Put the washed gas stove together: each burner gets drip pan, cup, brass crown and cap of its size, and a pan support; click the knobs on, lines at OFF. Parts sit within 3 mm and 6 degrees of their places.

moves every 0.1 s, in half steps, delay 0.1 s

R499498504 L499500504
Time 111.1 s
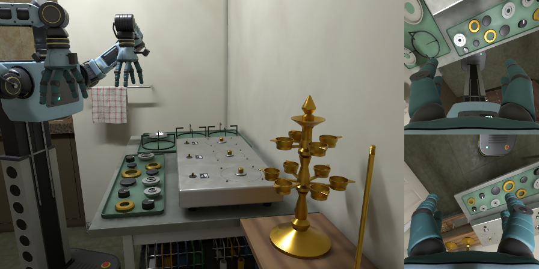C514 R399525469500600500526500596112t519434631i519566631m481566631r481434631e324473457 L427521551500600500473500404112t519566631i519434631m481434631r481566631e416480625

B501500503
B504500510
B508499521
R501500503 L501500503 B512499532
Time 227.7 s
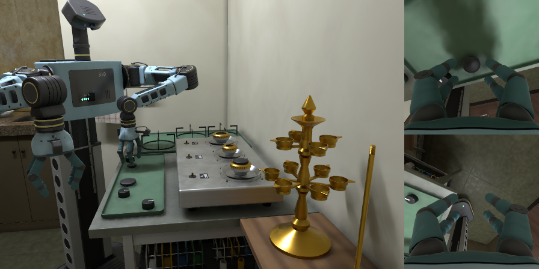C514 R414570414500600499417500444045t518469631i519531631m481531631r481469631e349526454 L425598544500600500476500403045t519530631i519468631m481468632r481532631e483520588

L501526504t500499500i500502500m500502500r500498500
L499526504t500495499i500507499m500507499r500493499
L499522504t500497500i500503500m500503500r500497500
L499516502t500497499i500505499m500505499r500495499
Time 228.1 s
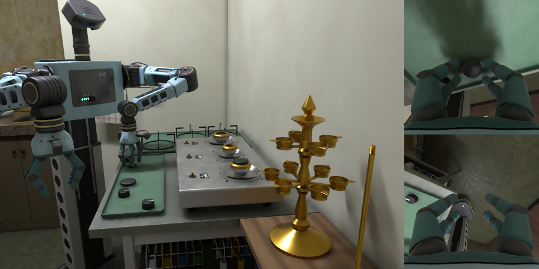C514 R414570414500600499417500444045t518469631i519531631m481531631r481469631e349526454 L425603544500600500476500403038t519527631i519473631m481473631r481527631e482522588

Lt500501500i500500501m500501500r500499500
L499506502t500500501i500500501
Li500499500
Lt500499500
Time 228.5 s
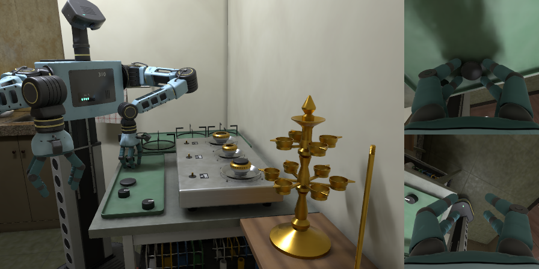C514 R414570414500600499417500444045t518469631i519531631m481531631r481469631e349526454 L425604544500600500476500403036t519526631i519474631m481475631r481525631e482523587

hold
hold
L501500503501498498500t500488500i500512500m500511500r500489500
L501500503501496498500
Lt500488500i500512500m500512500r500488500
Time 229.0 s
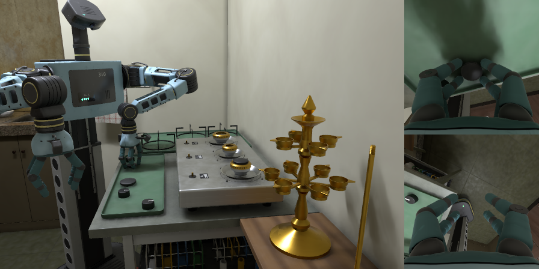C514 R414570414500600499417500444045t518469631i519531631m481531631r481469631e349526454 L425605544500600500476500403024t519520631i519479631m481479631r481521631e482523587

Lt500500499i500501499m500502499r500498499
Lt499498498i500505497m500508497r500494497
L499498504t499495497i500509496m500512495r500490496
L499490502m500511496r500490496
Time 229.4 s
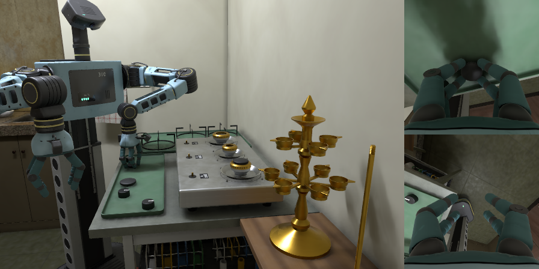C514 R414570414500600499417500444045t518469631i519531631m481531631r481469631e349526454 L425605544501600500478501403018t519517631i519482631m481481631r481519631e482523587

L501476503r500490496
L511454499t500495498
L527434494m500510496
L562420485
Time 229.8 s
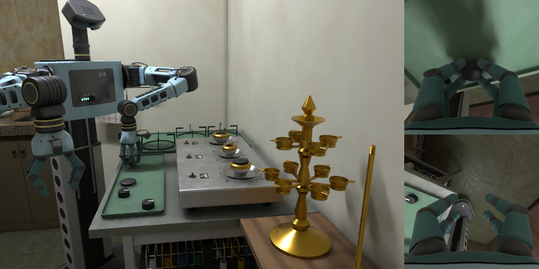C514 R414570414500600499417500444045t518469631i519531631m481531631r481469631e349526454 L426600544501600500478500403017t519516630i519483630m481482631r481518630e482522588

L596414477t500494498i500509497m500511496r500489496
L626422470
L644434466
L654446462
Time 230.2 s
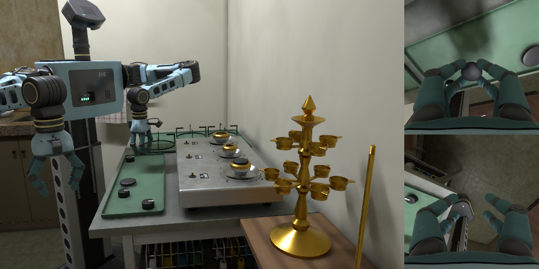C514 R414570414500600499417500444045t518469631i519531631m481531631r481469631e349526454 L440588540501600500478500403017t519516630i519483630m481482631r481518630e485514597

L656452461e504482544
L658456462e501482528
L659456460498502499500
L659456460
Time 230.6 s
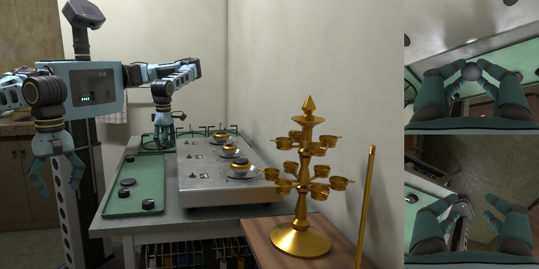C514 R414570414500600499417500444045t518469631i519531631m481531631r481469631e349526454 L465581534500600501478500403017t519516630i519483630m481482631r481518630e486511606

L659456460
L661456461
L661458461
L659460460
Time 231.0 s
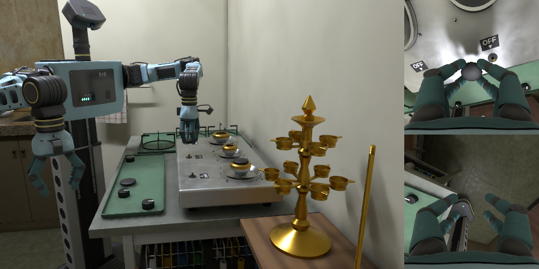C514 R414570414500600499417500444045t518469631i519531631m481531631r481469631e349526454 L490574528499600500477500403017t519516630i519483630m481482631r481518630e486510605

L656466461
L640476466
L619488470
L587504478
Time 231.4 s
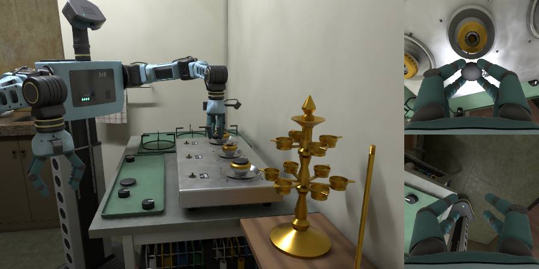C514 R414570414500600499417500444045t518469631i519531631m481531631r481469631e348526454 L514569522499600500477500403017t519516630i519483630m481482631r481518630e484511594

L557518487
L532522494
L513518498
L504512501
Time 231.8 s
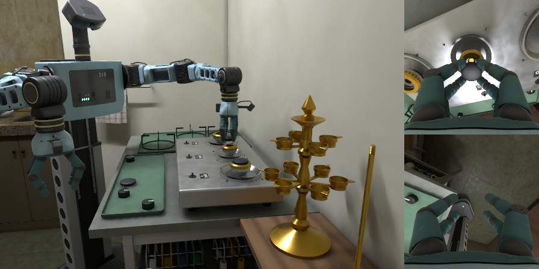C514 R414570414500600499417500444045t518469631i519531631m481531631r481469631e348526454 L524571519499600500477500403017t519516630i519483630m481482631r481518630e481513584

hold
hold
hold
hold
Lt499495498i500510496m500512495
